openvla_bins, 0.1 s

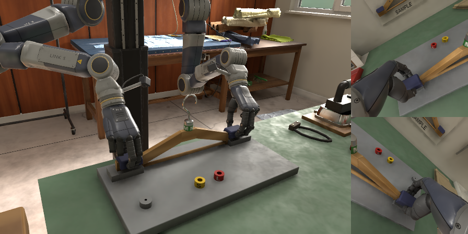R -118 106 690, -2 91 41, 50 37 -79, 30, tips 15 24 124, 23 68 125, 6 68 125, -10 43 56, -22 42 51. L 188 40 854, -22 93 30, -49 -37 78, 30, tips 14 -24 124, 23 -69 125, 6 -69 125, -10 -43 56, -22 -41 51. Base. Camera 455, 3 -91 -42

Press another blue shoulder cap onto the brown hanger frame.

128 129 129 128 128 128 40 128 128 128 128 128 128 128 128 128 128 128 128 128 128 128 128 130 129 128 128 128 41 128 128 128 128 128 128 128 128 128 128 128 128 128 128 128 128 128 128
